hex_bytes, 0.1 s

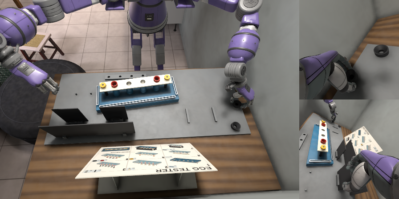R -399 564 373, 0 100 0, 88 0 -48, 38, tips 15 20 124, 24 73 126, 6 74 125, -10 40 66. L 471 760 413, 0 100 0, -90 0 44, 36, tips 15 -20 124, 24 -72 125, 6 -72 125, -10 -41 61. Base. Camera 797, 1 87 49, 100 -1 0

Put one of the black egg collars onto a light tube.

80080080080080080099080080080080080080080080080080080080082686C77A800801847C558008008008008008008008008008007F97F4800800800
